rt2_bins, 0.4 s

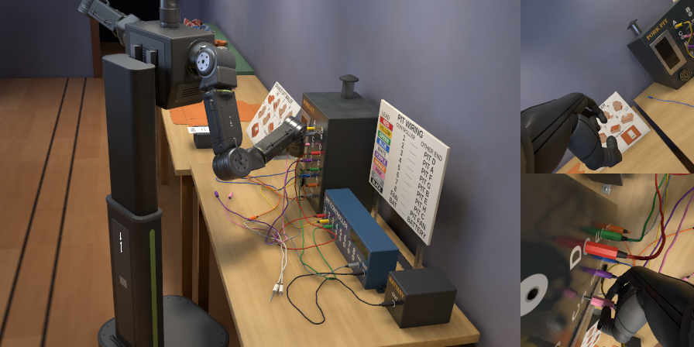R 456 -251 229, 86 49 -11, -13 1 -99, 2, tips 12 28 90, 16 47 91, 6 38 53, -8 36 47, -18 35 43. L 399 299 354, 29 -17 -94, -81 47 -34, 13, tips 14 -22 90, 14 -58 92, 5 -37 62, -8 -34 55, -18 -33 50. Base. Camera -1005 -1518 994, 64 65 -42, 73 -68 5

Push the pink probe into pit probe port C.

0 128 126 126 96 146 127 254 128 128 128 128 128 128 128 128 128 128 128 128 128 128 128 128 128 128 128 128 128 213 128 128 128 128 128 128 128 128 128 128 128 128 128 128 128 128 128 128
